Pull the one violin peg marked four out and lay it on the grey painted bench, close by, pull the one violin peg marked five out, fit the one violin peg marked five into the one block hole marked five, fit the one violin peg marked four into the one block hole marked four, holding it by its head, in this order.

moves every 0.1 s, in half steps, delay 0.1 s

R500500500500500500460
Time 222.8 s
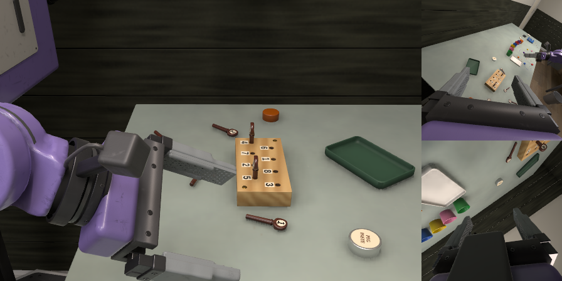C529 R503574335584549524500456590094e377545295 L523537457535544418414482453094e437477465

R501500508498500500460
R500500522494500503460
R502502552488500503485
R503504582483500506500
R506504608479500508500
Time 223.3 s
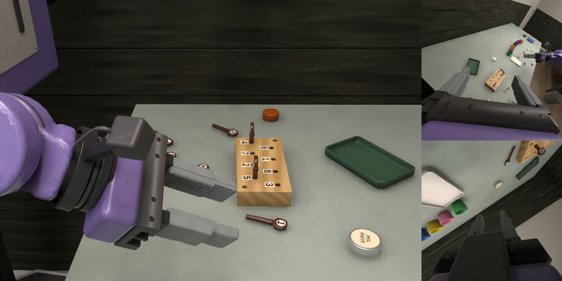C529 R503574340583551521501460592039e379544295 L523537457535544418414482453094e437477465

R507504620475500509500
R506504624473500509500
R504504626473498509500
R504508626473498511500
R506514626473498511500
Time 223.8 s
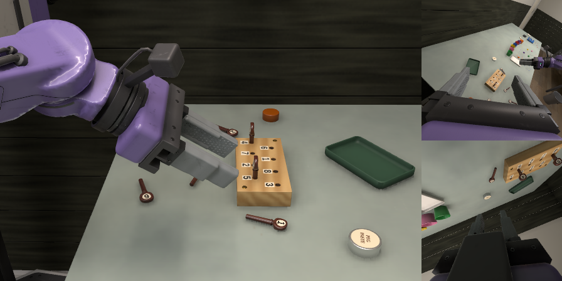C529 R505575366579560511502478598039e403534296 L523537457535544418414482453094e437477465

R506528622475500511500e654448583
R505544618475500509500
R503554600479500508500
R502558576485498506500
R501552544490498503500
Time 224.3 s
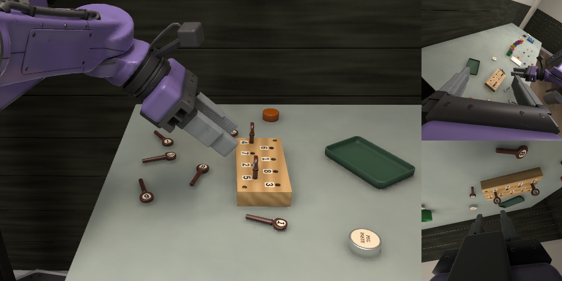C529 R506583391575567499503497600039e436523313 L523537457535544418414482453094e437477465

R498540520
R498524504
hold
hold
hold
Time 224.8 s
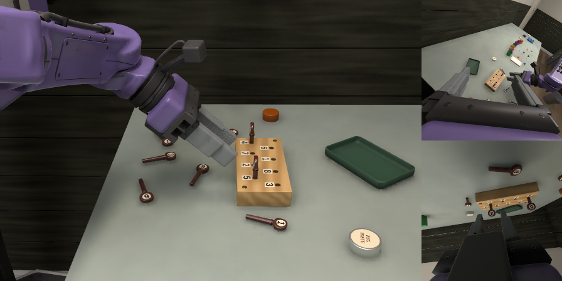C529 R506590395574567498503500600039e443524320 L523537457535544418414482453094e437477465

R504504500
R510508497
R520516496
R526524497
R532528498
R532528498
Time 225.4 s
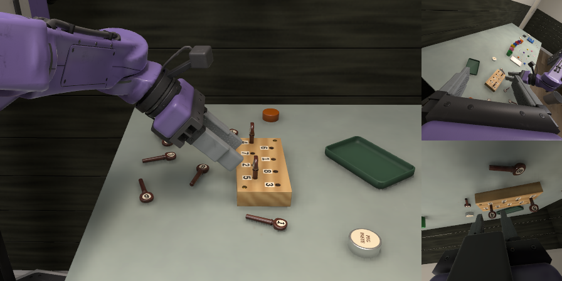C529 R509593394574567498503500600039e444526321 L523537457535544418414482453094e437477465

R526522499
R518516498
hold
R504504500
hold
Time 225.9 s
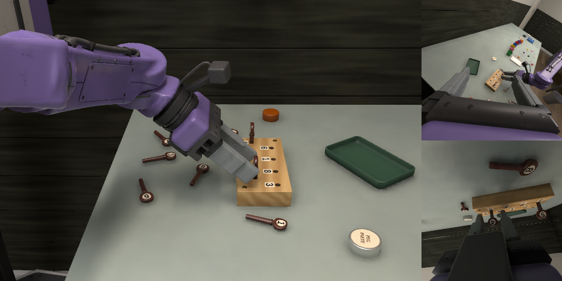C529 R514597394574567498503500600039e446529322 L523537457535544418414482453094e437477465

R500500500500500500462
hold
hold
hold
hold
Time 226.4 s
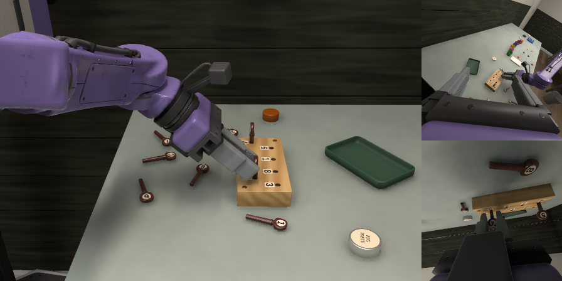C529 R514597394574567498503500600021e446529322 L523537457535544418414482453094e437477465

hold
R498496500
R498494500
R498492500
R498488500
R498486500
R498486500
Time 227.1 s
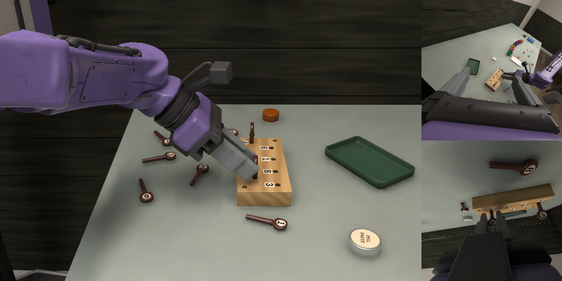C529 R514597394573568498502500600021e446529322 L523537457535544418414482453094e437477465

hold
R498492500
hold
hold
R498490500
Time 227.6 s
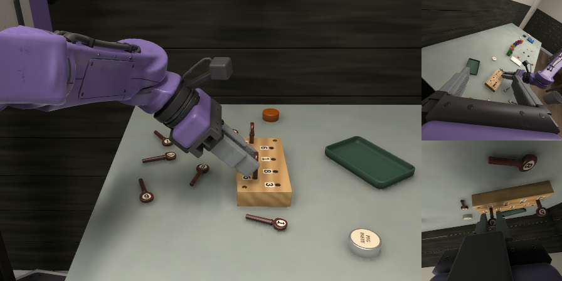C529 R514596394574567498503500600021e446528322 L523537457535544418414482453094e437477465

R500482500
R500464500
R500452500
R496454496490492501500
R491464493478480502500
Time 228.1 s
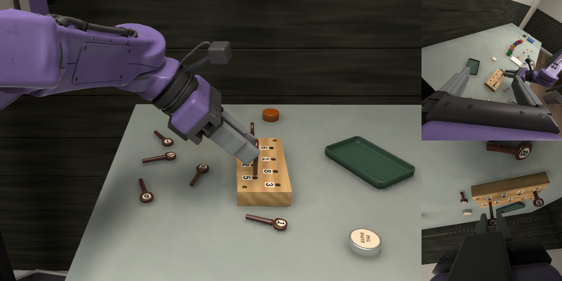C529 R514589394574567498502500600021e445526321 L523537457535544418414482453094e437477465

R482478486454458503500
R475488479436440505500
R471492475422426505500
R469494473416422507500
R469494473412418508500
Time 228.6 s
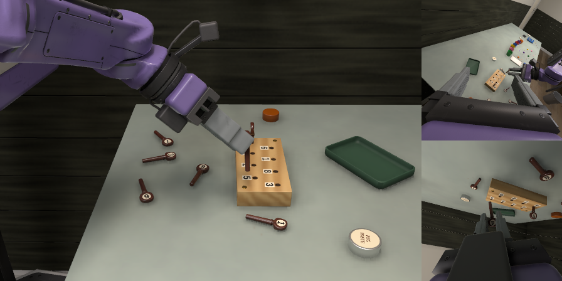C529 R509585390573568499465539585021e440516320 L523537457535544417414482453094e437477465

R471494475412418508500
R473492477412416506500
R472492479414416506500
R472492481414414508500
R472494483414414508500
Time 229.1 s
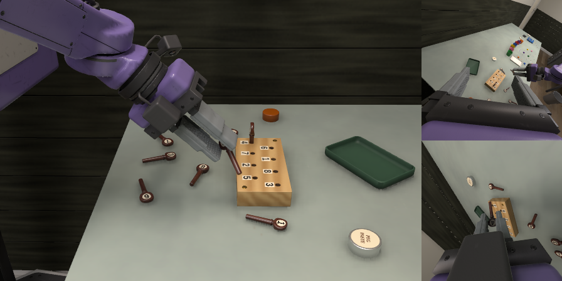C529 R503584385571570498430571510021e432503322 L523537457535544417414482453094e437477465

R474500485414414508500
R474510487416414507500
R473530489416414507500
R471552491416414507500
R469572493418416505500
